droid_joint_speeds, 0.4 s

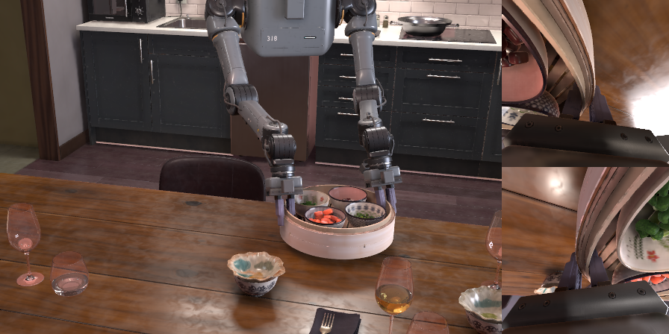R joints 35 -7 -11 52 10 -63 -2, 699 -134 844, 43 0 -90, -10 99 -5, 19. L joints 29 0 -19 63 10 -69 13, 669 172 844, 42 10 -90, -10 99 6, 19. Torso joints 491. Base. Camera 2281 -464 1637, -92 13 -36, 14 99 0

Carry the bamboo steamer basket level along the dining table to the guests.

[0.07, -0.02, 0.03, -0.31, -0.04, 0.25, 0.03, 1.00, 0.01, -0.03, 0.01, -0.24, -0.02, 0.22, 0.02, 1.00, 0.000, 0.000, 0.000, 0.000]
